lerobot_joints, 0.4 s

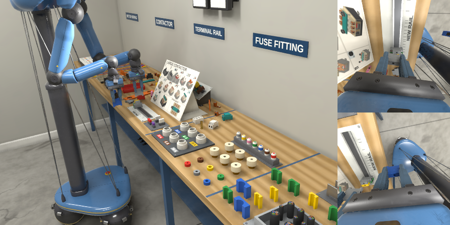R joints 0 -31 135 0 -104 -105, 240 -216 985, 0 0 -100, -96 -27 0, 31. L joints -47 15 92 0 -107 142, 383 -109 990, 0 -1 -100, -100 -8 0, 31. Torso joints 833. Base. Camera 251 -2064 1623, 14 91 -38, 98 -19 -8
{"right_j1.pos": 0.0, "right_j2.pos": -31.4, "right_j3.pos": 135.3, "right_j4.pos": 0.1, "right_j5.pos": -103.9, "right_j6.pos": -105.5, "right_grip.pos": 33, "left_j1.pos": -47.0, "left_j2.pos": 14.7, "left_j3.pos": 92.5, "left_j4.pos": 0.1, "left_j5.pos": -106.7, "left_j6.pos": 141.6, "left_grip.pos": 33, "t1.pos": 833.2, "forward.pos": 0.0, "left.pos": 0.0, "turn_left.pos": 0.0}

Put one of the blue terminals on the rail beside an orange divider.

{"right_j1.pos": 0.0, "right_j2.pos": -31.4, "right_j3.pos": 135.3, "right_j4.pos": 0.1, "right_j5.pos": -103.9, "right_j6.pos": -105.4, "right_grip.pos": 0, "left_j1.pos": -49.1, "left_j2.pos": 15.0, "left_j3.pos": 85.3, "left_j4.pos": 0.0, "left_j5.pos": -100.1, "left_j6.pos": 153.4, "left_grip.pos": 1, "t1.pos": 833.2, "forward.pos": 0.1, "left.pos": -0.2, "turn_left.pos": 0.0}
